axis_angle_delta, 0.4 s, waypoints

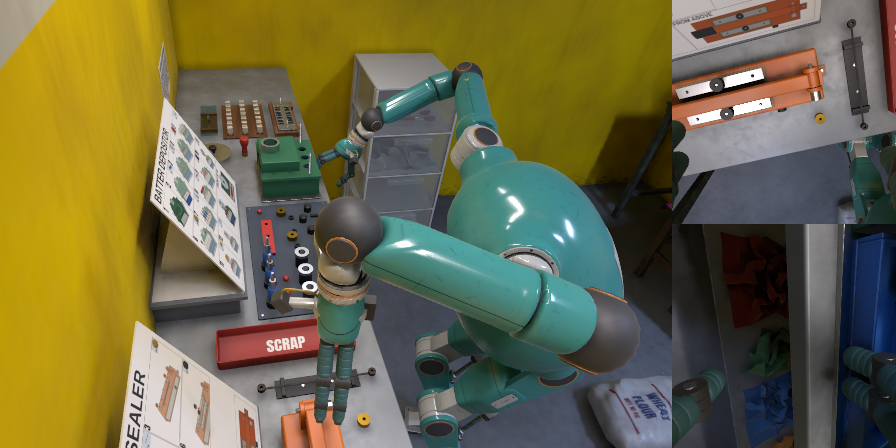R 469 -449 -7, 52 15 -84, 81 24 54, 80, tips 0 -49 146, 12 48 147, -12 48 147. L 394 464 301, 0 0 -100, 0 -100 0, 126, tips 0 75 145, 12 -74 147, -12 -74 147. Base. Camera 397 858 862, 2 -78 -63, -99 -8 7

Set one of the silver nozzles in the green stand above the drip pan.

right position: 0.8 0.2 0.0; rotation: -0.05 0.83 -0.56 0.6; gripper: 8.1; thumb: 0.0 0.0 0.0; index: 0.0 0.1 0.0; middle: 0.0 0.0 0.0
left position: 0.0 0.0 0.0
base: 0.0 0.0 0.0
